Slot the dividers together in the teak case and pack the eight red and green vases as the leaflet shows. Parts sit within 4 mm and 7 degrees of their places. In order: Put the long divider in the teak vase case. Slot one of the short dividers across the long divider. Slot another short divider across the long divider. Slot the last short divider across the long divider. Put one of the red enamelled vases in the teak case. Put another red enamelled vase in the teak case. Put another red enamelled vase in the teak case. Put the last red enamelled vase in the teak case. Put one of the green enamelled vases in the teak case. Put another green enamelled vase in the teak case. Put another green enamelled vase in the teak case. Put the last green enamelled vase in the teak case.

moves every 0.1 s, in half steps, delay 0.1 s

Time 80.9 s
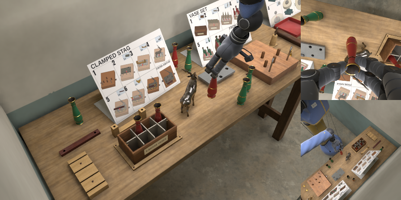C544 R550670459475594524431500427014t500481676i515518677m485518677e635549514

R403464415498480497500e386474471
R398470421496482498500e395480467
R393474425497482500500e401486465
R391484432497480500500e405496461
R387494437497480500500e416508465
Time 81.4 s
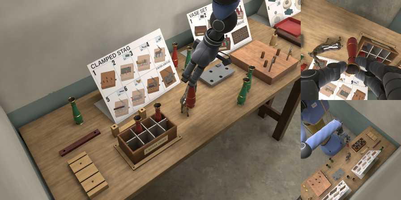C544 R524661437475595518445501417014t500481676i515518677m485518677e601541505

R385508444497482500500e418520464
R394526452498484501500e429530469
R409544466498488501500e440546473
R440554477498492501500e460550483
R473548490e484538495
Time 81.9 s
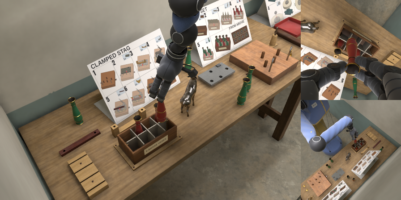C544 R495666424474596512458500409014t500481676i515518677m485518677e578546494

R496530498e505528506
R504510499e508518507
hold
hold
hold
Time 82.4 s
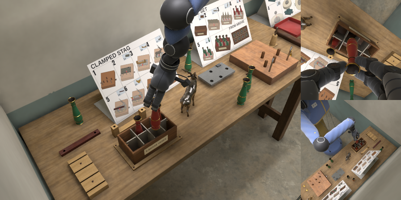C544 R492674423473596511460499409014t500481676i515518677m485518677e575551493

hold
R500510500
R500522500
R500532500
R499534498
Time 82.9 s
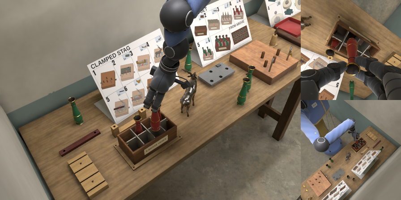C544 R492677423473596511460499409014t500481676i515518677m485518677e575553493

R502538496
R503544498e498532501
R502552499e498538501
R502558496
R502550496
